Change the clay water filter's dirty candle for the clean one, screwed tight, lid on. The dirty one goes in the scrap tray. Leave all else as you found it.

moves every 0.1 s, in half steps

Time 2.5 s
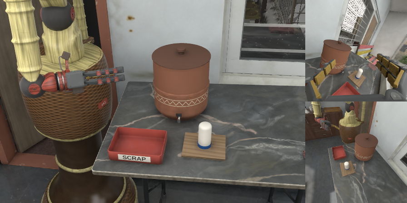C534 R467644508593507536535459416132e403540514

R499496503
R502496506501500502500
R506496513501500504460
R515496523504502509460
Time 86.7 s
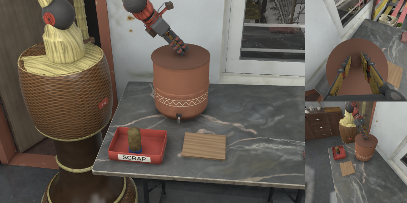C534 R524650569559576526539500408034e418520579

hold
hold
R497500499499500498525
hold
hold
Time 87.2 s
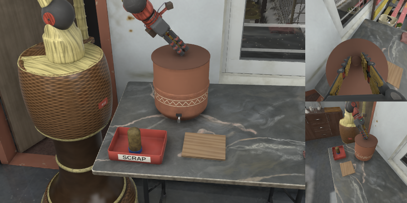C534 R524650569560576526539500408034e418520579

hold
hold
hold
hold
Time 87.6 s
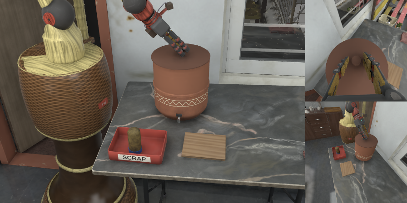C534 R524650569560576525539500408056e418520579

hold
R497494499
R494488499
R492478498
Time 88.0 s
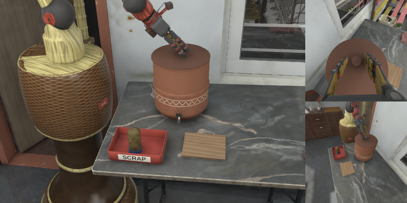C534 R524650569560576525539500408060e417520579

R483460492
R471444488
R456426481
R444416477
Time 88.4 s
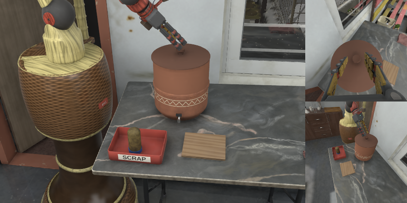C534 R519640567560576525539499408060e408516583

R443418475
R448432479
R464452485
R476470489
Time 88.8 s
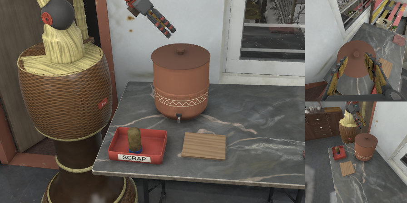C534 R509626563560576525539499408060e395512590

R488486493
hold
R497496499
hold
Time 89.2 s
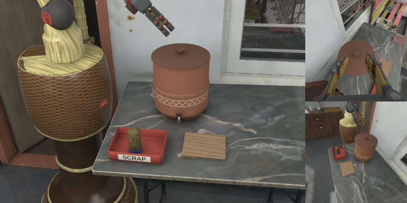C534 R508624562560576525539500408060e394512591

hold
hold
hold
hold
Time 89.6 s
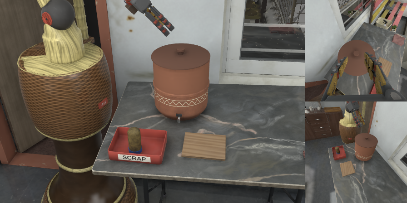C534 R508624562560576525539500408060e394512591

hold
hold
hold
hold
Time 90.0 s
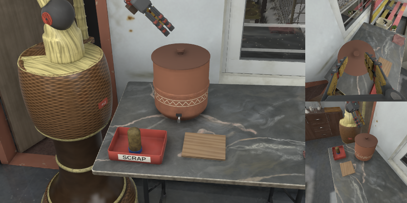C534 R508624562560576525539500408060e394512591

done
